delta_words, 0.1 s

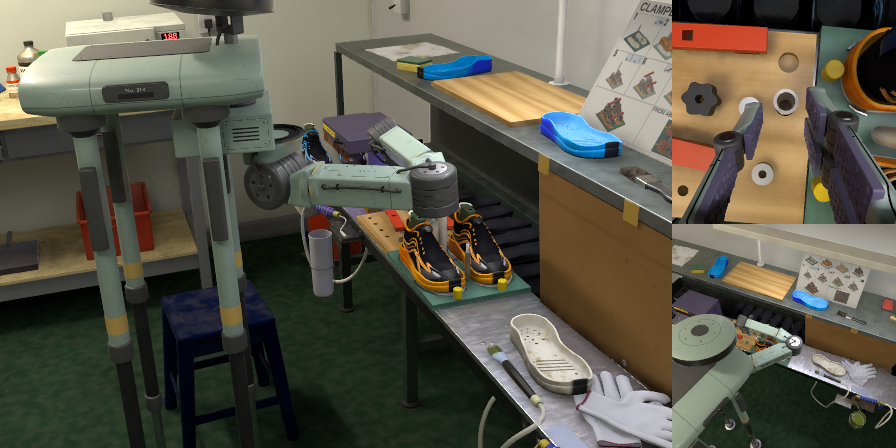R 194 769 1899, 42 89 16, 36 0 -93, 34. Base. Camera 859, -2 38 92, 100 5 0

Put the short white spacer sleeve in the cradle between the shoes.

R right 9 down 16 away 2 close 1
